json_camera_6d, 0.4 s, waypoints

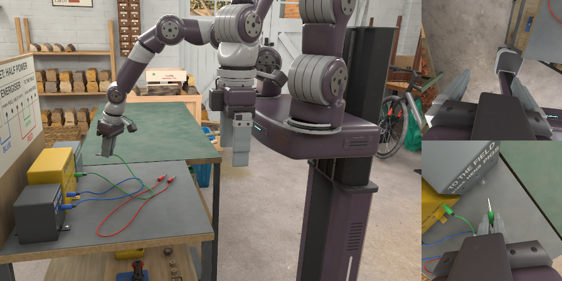R -368 42 1212, -25 89 37, 30 -29 91, 13. L 42 17 644, -2 95 31, -17 -31 94, 94. Base. Camera 517, 2 -95 -31
{"right": {"position": [-0.368, 0.042, 1.212], "rotation": [-0.920, -0.342, 0.194, 0.300, -0.291, 0.909], "gripper": 0.013}, "left": {"position": [0.042, 0.017, 0.644], "rotation": [-0.985, 0.035, -0.170, -0.172, -0.309, 0.936], "gripper": 0.094}, "base": [0.000, 0.000, 0.000]}

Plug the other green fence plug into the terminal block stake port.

{"right": {"position": [-0.394, 0.073, 1.206], "rotation": [-0.922, -0.265, -0.283, -0.198, -0.304, 0.932], "gripper": 0.000}, "left": {"position": [0.042, 0.017, 0.644], "rotation": [-0.985, 0.035, -0.169, -0.172, -0.310, 0.935], "gripper": 0.094}, "base": [0.000, 0.000, 0.000]}
